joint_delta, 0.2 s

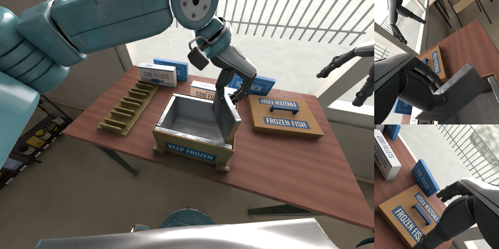R joints 118 93 -76 121 88 -84 29, 433 -421 258, 0 0 -100, 100 0 0, 96, tips 15 -12 123, 21 106 124, 4 106 125. L joints 112 6 -81 90 101 -63 -1, 430 -132 231, 0 0 -100, -5 100 0, 11, tips 15 -32 124, 21 -59 125, 4 -58 125. Torso joints 216. Base. Head -4 53. Camera 181 -5 460, 60 -4 -80, -6 -100 0

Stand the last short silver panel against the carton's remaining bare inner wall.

R500500500500500500500500 L459486495487499506429489t501489496i500508497m500504498 E500499
